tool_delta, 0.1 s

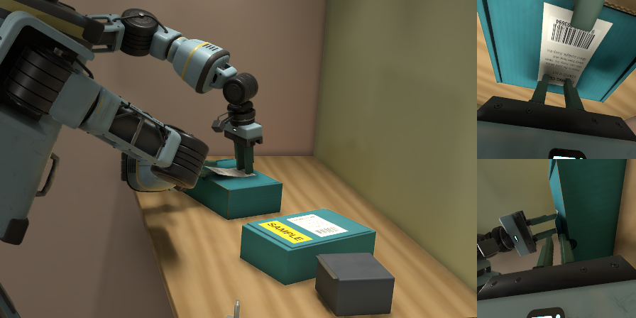R -35 546 1860, 84 11 53, -9 99 -7, 14. L 53 554 1911, 12 99 7, -53 0 85, 30. Base. Camera 1444, 2 27 96, 100 -7 0

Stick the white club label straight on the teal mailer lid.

R500500482500500500500 L501500507500500500500 B500500500
